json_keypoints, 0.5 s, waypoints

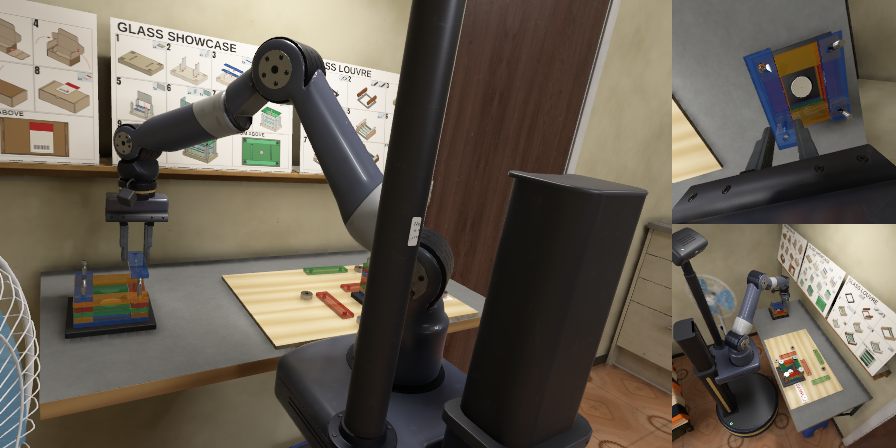R 500 333 117, 1 0 -100, 8 100 0, 29. Base. Camera -428 488 463, 80 -54 -26, -52 -84 14
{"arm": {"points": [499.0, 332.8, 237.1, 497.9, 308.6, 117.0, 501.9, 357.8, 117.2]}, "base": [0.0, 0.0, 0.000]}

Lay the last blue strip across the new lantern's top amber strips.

{"arm": {"points": [499.7, 332.3, 204.0, 499.1, 313.4, 83.9, 501.8, 352.3, 84.1]}, "base": [0.3, 0.1, -0.001]}
